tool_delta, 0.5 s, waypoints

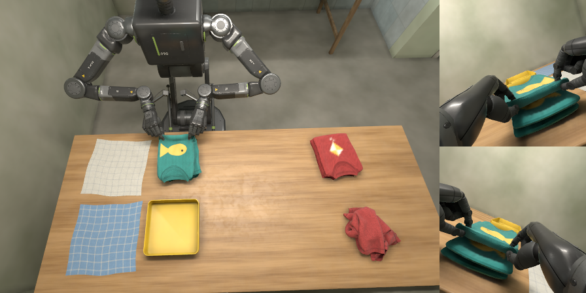R -279 997 513, 36 74 -56, 3 -61 -79, 0, tips 16 37 123, 16 57 124, 6 45 62, -10 43 56, -22 42 51. L -150 997 516, -32 74 -58, -2 61 79, 0, tips 14 -37 123, 16 -57 125, 6 -45 63, -10 -43 56, -22 -42 51. Base. Camera 1074, -1 91 42, 100 1 0

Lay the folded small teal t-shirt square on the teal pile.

R498490505499500500501t500506498i501493498m500500501r500500500l500500500 L498510506500500500501t502491497i501510497m500501500r500500500l500500500 B500500500
